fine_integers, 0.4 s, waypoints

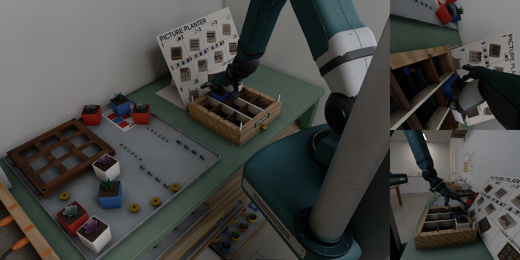R 595 -69 81, 16 -43 -89, 89 46 -6, 81, tips 15 33 123, 27 143 97, 4 115 124. Base. Camera -211 479 730, 68 -35 -65, -46 -89 -1
59536,-6926,8105,14062,23467,-4184,8124,1523,3274,12309,2688,14336,9686,417,11460,12378,0,0,0

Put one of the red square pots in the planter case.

59406,-6965,9494,14065,23464,-4189,8455,1476,2935,12422,2674,14361,9672,419,11452,12385,12,0,-1
